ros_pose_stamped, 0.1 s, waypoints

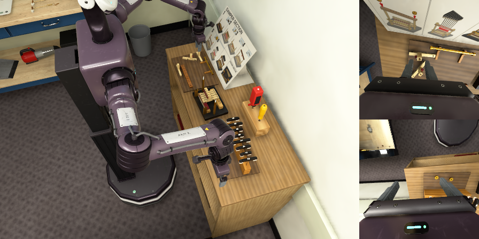R 362 -496 213, 0 0 -100, 0 100 0, 110. L 558 362 84, 0 0 -100, 6 -100 0, 30. Base. Camera 149 -869 1229, 11 54 -83, 96 -26 -4
right_pose: {position: {x: 0.3619, y: -0.4964, z: 0.2125}, orientation: {x: -0.001, y: -1.000, z: -0.001, w: 0.001}}
right_gripper: {position: 0.1100}
left_pose: {position: {x: 0.5577, y: 0.3615, z: 0.0845}, orientation: {x: 1.000, y: 0.030, z: -0.002, w: 0.000}}
left_gripper: {position: 0.0303}
base: {forward: 0.0000, left: 0.0000, turn_left: 0.000}

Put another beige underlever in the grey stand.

right_pose: {position: {x: 0.3622, y: -0.4961, z: 0.2125}, orientation: {x: 0.000, y: -1.000, z: -0.001, w: 0.001}}
left_pose: {position: {x: 0.5575, y: 0.3620, z: 0.0776}, orientation: {x: 1.000, y: 0.030, z: -0.002, w: 0.000}}
base: {forward: -0.0006, left: 0.0002, turn_left: 0.000}
